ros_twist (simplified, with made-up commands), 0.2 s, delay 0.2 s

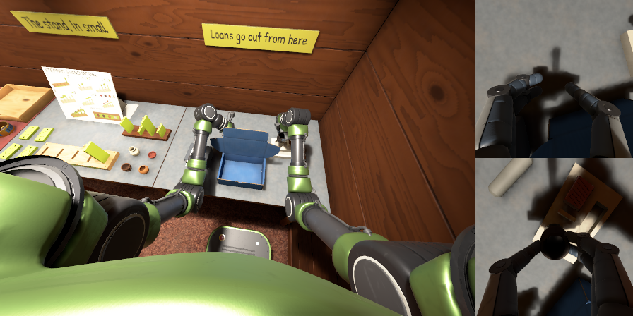R 667 -152 904, 12 -15 -98, -79 -62 0, 32, tips 0 -25 145, 12 24 146, -12 26 147. L 623 115 909, 39 -14 -91, -34 -94 0, 35, tips 0 27 145, 12 -26 147, -12 -26 147. Base. Head 8 60. Camera 100 10 1592, 49 7 -87, 15 -99 0

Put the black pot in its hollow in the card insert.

right_twist: {linear: {x: 0.005, y: 0.001, z: -0.074}, angular: {x: 0.02, y: 0.01, z: 0.00}}
right_gripper: {position: 0.017}
right_thumb: {thumb_x: 0.000, thumb_y: 0.000, thumb_z: 0.000}
right_index: {index_x: 0.000, index_y: 0.000, index_z: 0.000}
right_middle: {middle_x: 0.000, middle_y: 0.000, middle_z: 0.000}
left_twist: {linear: {x: 0.000, y: 0.000, z: 0.000}, angular: {x: 0.00, y: 0.00, z: 0.00}}
left_gripper: {position: 0.035}
left_thumb: {thumb_x: 0.000, thumb_y: 0.000, thumb_z: 0.000}
left_index: {index_x: 0.000, index_y: 0.000, index_z: 0.000}
left_middle: {middle_x: 0.000, middle_y: 0.000, middle_z: 0.000}
cmd_vel: {linear: {x: 0.000, y: 0.000}, angular: {z: 0.00}}
head: {pan: 0.00, tilt: 0.00}
